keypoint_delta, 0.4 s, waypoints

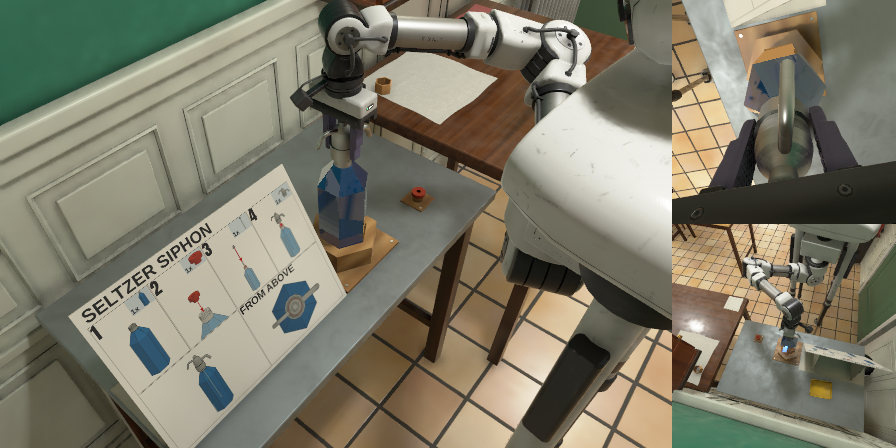R 7 595 774, 0 100 0, -78 0 63, 45. Base. Camera 1632, -1 72 70, 100 1 0

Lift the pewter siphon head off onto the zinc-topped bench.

R499496499506500539497501461 B500500500
